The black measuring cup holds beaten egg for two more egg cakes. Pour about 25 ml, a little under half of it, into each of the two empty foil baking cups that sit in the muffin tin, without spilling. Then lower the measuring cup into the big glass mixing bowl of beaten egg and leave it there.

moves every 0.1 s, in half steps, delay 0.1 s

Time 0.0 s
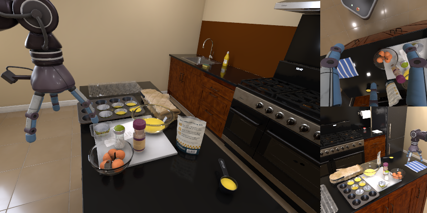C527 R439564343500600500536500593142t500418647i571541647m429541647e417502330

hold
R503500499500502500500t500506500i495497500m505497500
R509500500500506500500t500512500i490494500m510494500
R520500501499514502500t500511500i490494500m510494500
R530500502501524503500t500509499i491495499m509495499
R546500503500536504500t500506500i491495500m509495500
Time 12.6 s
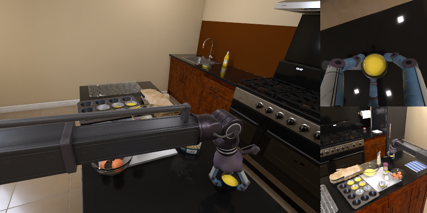C527 R569618349533594504463516409052t500468646i531517646m469517646e525559339

R500428500e492442498
R500428500e494442499
R500430500e496442498
R500430500e498442499
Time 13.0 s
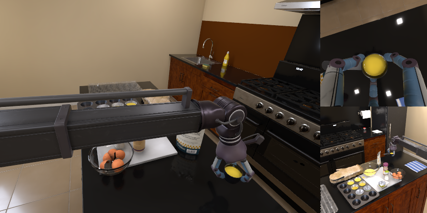C527 R569607350534594504463517409052t500468646i531517646m469517646e524549339

R500430500e498442499
R500432500e498442499
R500430500e498442499
R500432500e498442499
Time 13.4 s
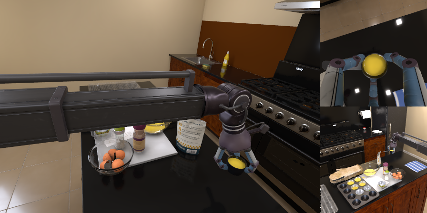C527 R569597350534594504463517409052t500468646i531517646m469517646e524539339

R498430499e498442499
R498430499e498442499
R498432499e499442497
R500440500e504442500
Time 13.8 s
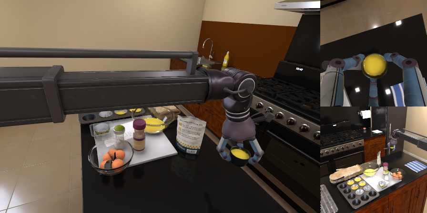C527 R569587350534594504463517409052t500468646i531517646m469517646e524529339

R500452500e507450499
R501468498e507468499
hold
hold
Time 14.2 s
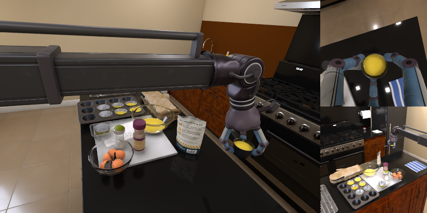C527 R569581349532595504463516409052t500468646i531517646m469517646e525523339

hold
hold
R497500501500498500500
R494500504500496500500
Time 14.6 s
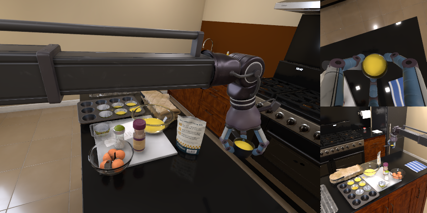C527 R569581349532595504463516409052t500468646i531517646m469517646e525523339

R486500506500490500500
R478500509500486500500
R470500511500480500500
R461500514500476500500
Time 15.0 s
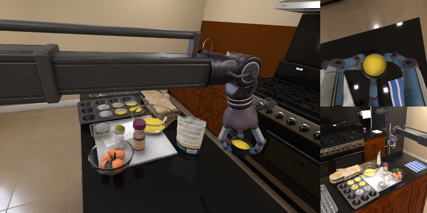C527 R566581351532595506469516406052t500468646i531517646m469517646e522523339

R455500518500470500500
R447500520500466500500
R438500525500460500500
R432500528500456500500
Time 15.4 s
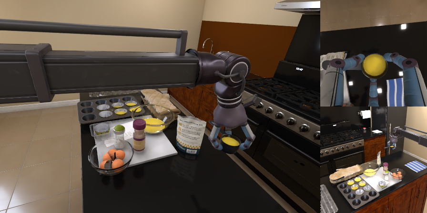C527 R557581354530595511488516402052t500468646i531517646m469517646e515523339

R428500531499452502500
R427500533499450502500
R426500534497450501500
R426500534500450500500
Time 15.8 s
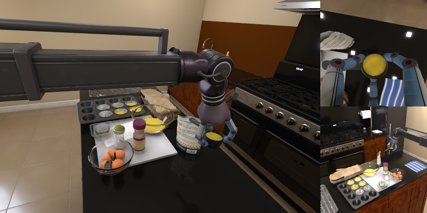C527 R545581360525595519515515402052t500468646i531517646m469517646e506523340

R428500535500450500500
R428500535499450502500
R430500536499450502500
R431500539499452502500
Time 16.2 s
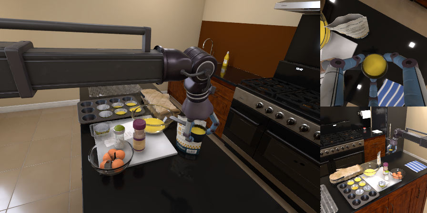C527 R533581367519595524543515411052t500468646i531517646m469517646e498523342

R431500539500452500500
R431500539500450500500
R433500540500450500500
R432500542499450502500
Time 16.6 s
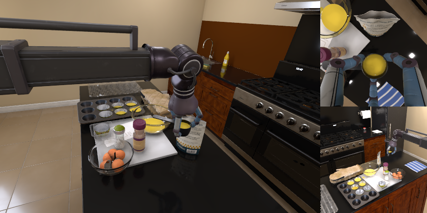C527 R522581373511595529566514426052t500468646i531517646m469517646e491523346

R434500543499450502500
R434500543499450502500
R435500543499450502500
R434500545499450502500
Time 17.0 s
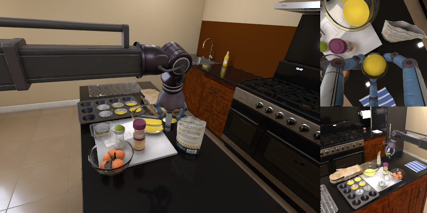C527 R510581381502595530584514448052t500468646i531517646m469517646e486523352

R436500546500450500500
R437500544502450501500
R436498546502450501500
R436498546501450503500
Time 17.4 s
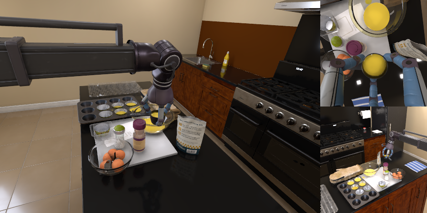C527 R499582389493595529596515475052t500468646i531517646m469517646e481523359

R437498549499452502500
R439500550499452502500
R441500551500450500500
R441500551500450500500
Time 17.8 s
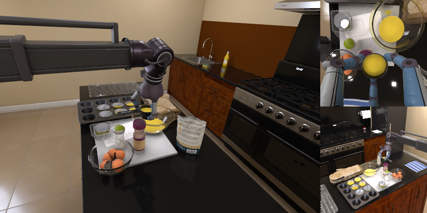C527 R489581397485595526599515503052t500468646i531517646m469517646e477523368

R441500551500450500500
R440500552500450500500
R442500553500450500500
R441500555500450500500
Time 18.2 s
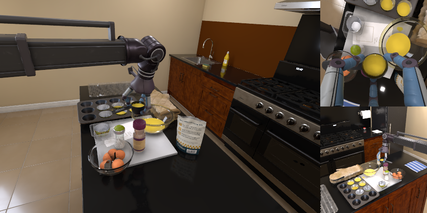C527 R480581405479595521595515528052t500468646i531517646m469517646e473523376

R443500554500452500500
R442500556502450501500
R444500557502450501500
R443498559500450500500
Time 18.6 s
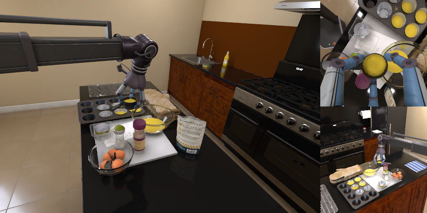C527 R469582415473595514581515557052t500468646i531517646m469517646e466523391

R443498559500452500500
R443498559500450500500
R445500560499450502500
R447500561499450502500
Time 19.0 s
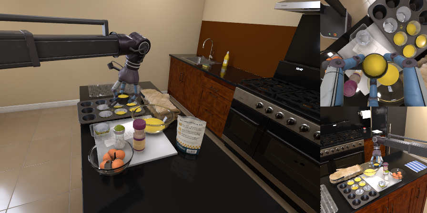C527 R460581425471595505561515577052t500468646i531517646m469517646e460523404

R446500562500450500500
R447500561500452500500
R446498562500452500500
R448500563500450500500
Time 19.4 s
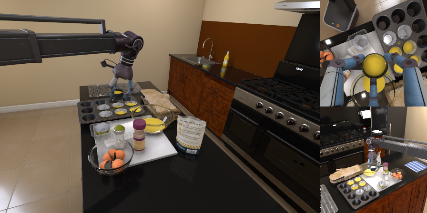C527 R451581435470595496537515592052t500468646i531517646m469517646e452523419

R450500564500450500500
R450500564500452500500
R452500559500456500500
R456500556500458500500
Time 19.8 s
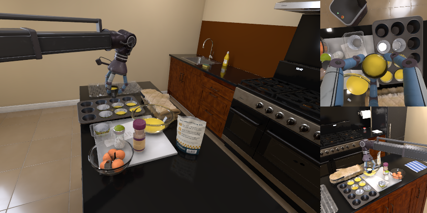C527 R443581446473595488510515598052t500468646i531517646m469517646e444523433

R462500548500464500500
R469500543500468500500
R474500534500474500500
R479500528500480500500
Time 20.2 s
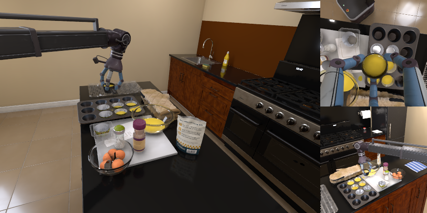C527 R438581453475595483492515599052t500468646i531517646m469517646e439523441

R486500518500486500500
R491500513
hold
R498500504500498500500
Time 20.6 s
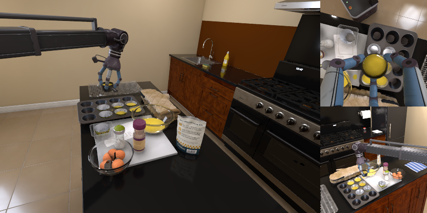C527 R435582456477595481484515598052t500468646i531517646m469517646e436523446

hold
hold
hold
hold
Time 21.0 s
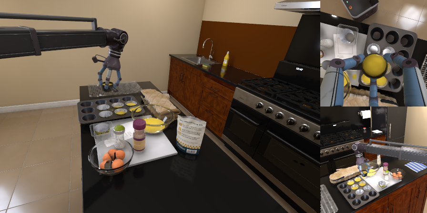C527 R435582456477596481484515598052t500468646i531517646m469517646e436523447

hold
hold
R501506498e503508499
R501518498e503520499
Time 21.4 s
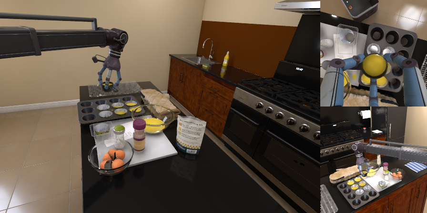C527 R435582456477596481484515598052t500468646i531517646m469517646e436523447

R500536500e501536498
R500554500e499548497
R500568500e496556496
R498570499e496558496
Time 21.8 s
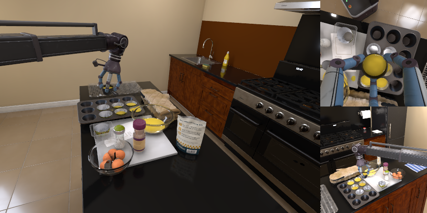C527 R436589456477596482484515598052t500468646i531517646m469517646e435530446

R498568499499500502500e497558496
R498568499e500558500
R500568500e501558498
R500568500e501558498
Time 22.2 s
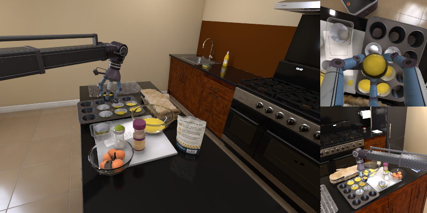C527 R435598456478596482484515598052t500468646i531517646m469517646e435537446

R501566498e500558500
R500558500e505558503
R500542500e505544503
hold
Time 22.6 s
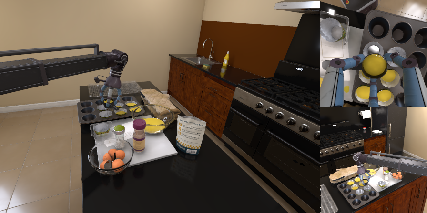C527 R435608456477595481484515598052t500468646i531517646m469517646e436550447

hold
hold
hold
hold
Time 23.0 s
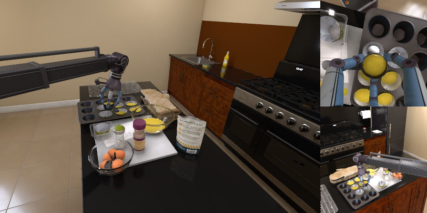C527 R435609456476595481484515598052t500468646i531517646m469517646e436550447

hold
hold
hold
hold
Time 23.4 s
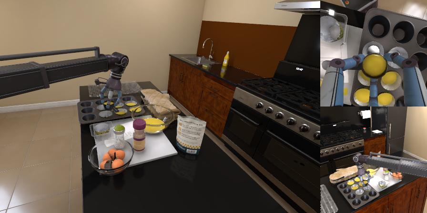C527 R435609456477595481484515598052t500468646i531517646m469517646e436550447

R501502498504500497500
R501504498505500494500
R500508496510500489500
R498508495513500484500
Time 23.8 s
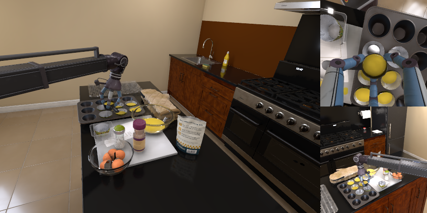C527 R435610456479596484484513598052t500468646i531517646m469517646e434550445

R498510495517500480500
R498510495519500476500
R498508495519500476500
R497506496518500478500
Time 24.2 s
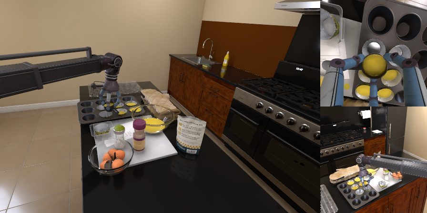C527 R436612456492599493485505599052t500468646i531517646m469517646e427550438

R499502497514500480500
R498500499513500484500
R498500499511500488500
R498498499510500489500
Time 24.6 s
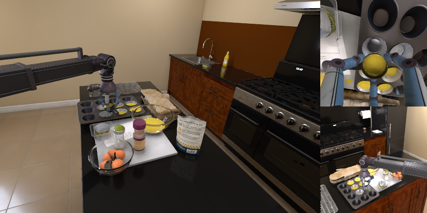C527 R436612456502600501486499599052t500468646i531517646m469517646e421550433

R497498496510500489500
R497498496508500488500
R497496496508500488500
R498496499508500488500
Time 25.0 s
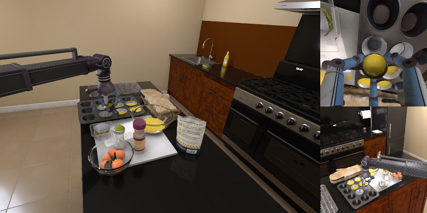C527 R435612455508599506485495599052t500468646i531517646m469517646e417550430

R498494499511500488500
R499494497511500488500
R497494496511500488500
R497492496510500489500
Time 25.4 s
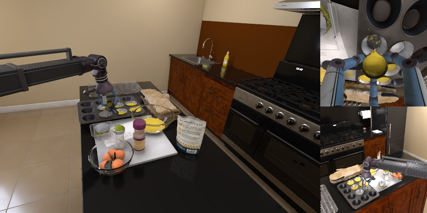C527 R435611455515598512485490598052t500468646i531517646m469517646e413550426

R496492498510500489500
R499492497508500488500
R498492499509500487500
R496492498508500488500
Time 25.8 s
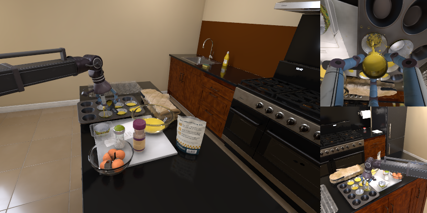C527 R435610455522596517484487598052t500468646i531517646m469517646e409550423

R496492498510500489500
R497492496509500491500
R499492497506500492500
R498492499506500492500
